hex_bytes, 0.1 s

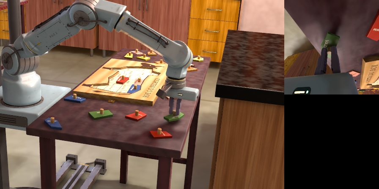R 132 535 1304, -1 100 -1, -94 -1 35, 11. Base. Camera 575, 2 35 94, 100 -5 0

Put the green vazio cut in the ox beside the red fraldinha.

7E781E7477EC7F4837E1E800800800
